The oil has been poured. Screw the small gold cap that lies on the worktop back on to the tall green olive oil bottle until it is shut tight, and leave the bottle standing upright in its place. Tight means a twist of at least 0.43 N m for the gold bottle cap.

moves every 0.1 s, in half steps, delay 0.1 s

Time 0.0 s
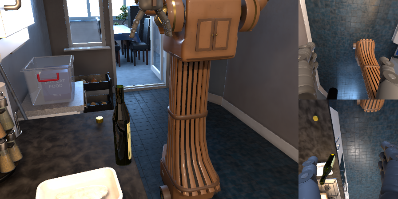C523 R502533494500600500597500526126t500425645i523574647m500574647r477574647e453467564 L692548531500600500404500474126t500576645i523426647m500426647r477426647e693453608

hold
Ri500503499r500503499
Ri500511495r500511495
Ri500517491r500517491
Ri500521487r500521487
Ri500517489r500517489
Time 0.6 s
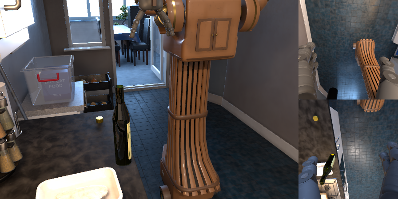C523 R502533494500600500597500526126t500425645i523586641m500574647r477586641e453467564 L692548531500600500404500473126t500576645i523426647m500426647r477426647e692453608

Ri500511492r500511492
Ri500507494r500507494
hold
Rt500501500m500499500
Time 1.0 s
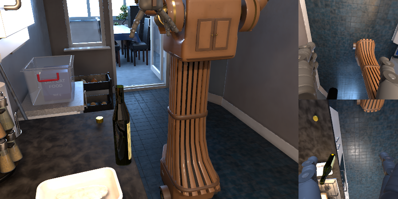C523 R502533494500600500597500526126t500424645i523601631m500574647r477601631e453467564 L692548531500600500404500473126t500576645i523426647m500426647r477426647e692453608

R491510501504498501500t500509500m500491500
R481526500509496503500t500512500m500488500
R465550499517492506500t500511500m500489500
R446574498525488508500t500509499m500490499 L498498499
